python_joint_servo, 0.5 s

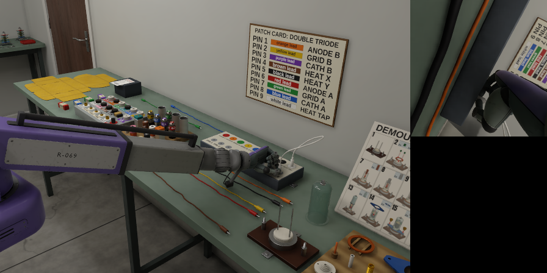R joints 18 70 226 -124 -17 49, 848 -349 54, 33 -91 -26, 94 33 4, 0, tips 16 39 104, 19 58 103, 7 33 70, -8 29 64, -17 31 56. Torso joints 714. Base. Camera -178 -829 708, 70 56 -43, 63 -78 1
arm.servo_j([0.320, 1.213, 0.226, -2.173, -0.291, 0.858])
arm.gripper.move(0.000)
arm.move_thumb(0.016, 0.039, 0.104)
arm.move_index(0.019, 0.058, 0.103)
arm.move_middle(0.007, 0.033, 0.070)
arm.move_ring(-0.008, 0.029, 0.064)
arm.move_little(-0.017, 0.031, 0.056)
torso.move(0.714)
base.move(0.000, 0.000, 0.000)

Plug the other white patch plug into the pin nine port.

arm.servo_j([0.321, 1.212, 0.226, -2.181, -0.292, 0.862])
arm.gripper.move(0.008)
arm.move_thumb(0.016, 0.026, 0.106)
arm.move_index(0.017, 0.069, 0.105)
arm.move_middle(0.007, 0.034, 0.080)
arm.move_ring(-0.008, 0.029, 0.068)
arm.move_little(-0.018, 0.031, 0.065)
